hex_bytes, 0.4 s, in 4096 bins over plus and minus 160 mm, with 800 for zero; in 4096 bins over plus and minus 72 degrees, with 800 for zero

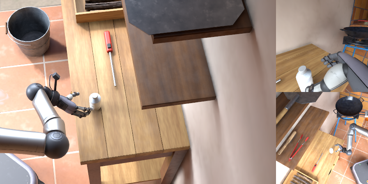R -121 1675 727, 61 64 46, 61 -1 -80, 73, tips 13 -3 104, 18 83 105, 4 83 105, -10 83 102. Camera 1789, 5 91 42, 100 -6 0

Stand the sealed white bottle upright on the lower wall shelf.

7AE7F1A557F97F78154167FE8398087FF7E88068017EC807801800803
